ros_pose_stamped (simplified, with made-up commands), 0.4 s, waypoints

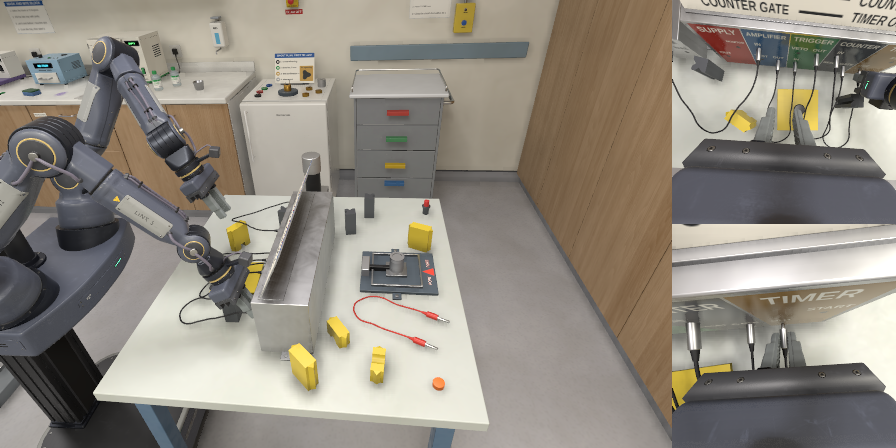R 608 -98 876, 45 -2 -89, -4 -100 0, 11. L 496 117 1025, 45 -2 -89, -4 -100 0, 25. Base. Camera 877 -743 1574, -7 82 -57, 100 6 -4
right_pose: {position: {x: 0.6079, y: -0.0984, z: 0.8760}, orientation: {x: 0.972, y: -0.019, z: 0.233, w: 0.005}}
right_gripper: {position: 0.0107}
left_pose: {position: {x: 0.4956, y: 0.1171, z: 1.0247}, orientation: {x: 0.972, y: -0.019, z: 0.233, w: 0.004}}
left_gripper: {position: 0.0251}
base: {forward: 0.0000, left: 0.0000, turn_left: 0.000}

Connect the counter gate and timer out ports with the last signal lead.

right_pose: {position: {x: 0.6155, y: -0.0986, z: 0.8763}, orientation: {x: 0.972, y: -0.019, z: 0.234, w: 0.005}}
right_gripper: {position: 0.0004}
left_pose: {position: {x: 0.4953, y: 0.1171, z: 1.0248}, orientation: {x: 0.972, y: -0.020, z: 0.233, w: 0.003}}
